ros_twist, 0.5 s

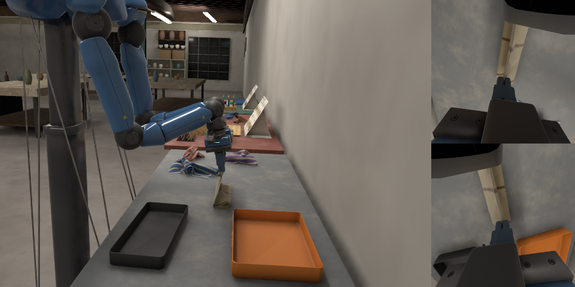R 481 -7 938, 17 0 -98, 98 0 17, 2. L 481 129 938, 17 0 -98, -98 0 -17, 2. Base. Camera 517 -1359 1342, -4 97 -22, 100 5 4

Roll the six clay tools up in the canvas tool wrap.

right_twist: {linear: {x: 0.045, y: -0.004, z: -0.022}, angular: {x: 0.00, y: 0.00, z: 0.00}}
right_gripper: {position: 0.000}
left_twist: {linear: {x: 0.044, y: -0.005, z: -0.022}, angular: {x: 0.00, y: 0.00, z: 0.00}}
left_gripper: {position: 0.000}
cmd_vel: {linear: {x: 0.000, y: 0.000}, angular: {z: 0.000}}
